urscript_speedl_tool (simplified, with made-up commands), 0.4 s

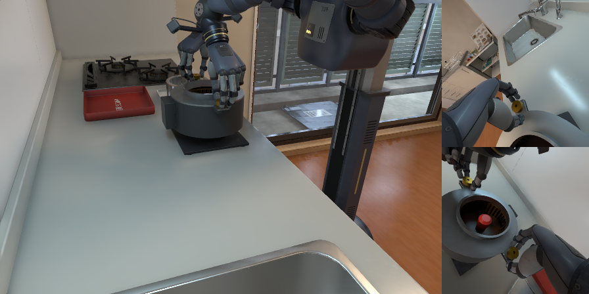R -72 296 1031, 0 100 1, -69 1 -72, 32, tips 15 23 124, 24 70 125, 6 70 125, -10 41 60, -21 40 54. L 5 296 808, 0 100 0, -44 0 90, 32, tips 14 -23 124, 24 -70 125, 6 -71 125, -10 -41 61, -22 -40 55. Base. Camera 454, 1 47 88, 100 -2 0

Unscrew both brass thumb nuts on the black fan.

right: speedl(in_tool([0.001, 0.002, 0.000, 0.00, 0.01, 1.95]), a=5)
right: rq_move(166)
right: set_thumb([0.000, 0.000, 0.000])
right: set_index([0.000, 0.004, 0.000])
right: set_middle([0.000, 0.000, 0.000])
right: set_ring([0.000, -0.004, 0.013])
right: set_little([0.000, 0.000, 0.000])
left: speedl(in_tool([0.000, 0.000, -0.001, 0.01, 0.01, 1.97]), a=5)
left: rq_move(168)
left: set_thumb([0.000, 0.000, 0.000])
left: set_index([0.000, 0.000, 0.000])
left: set_middle([0.000, 0.000, 0.000])
left: set_ring([0.000, 0.004, 0.006])
left: set_little([0.003, 0.006, 0.007])
set_base([0.000, 0.000, 0.000])
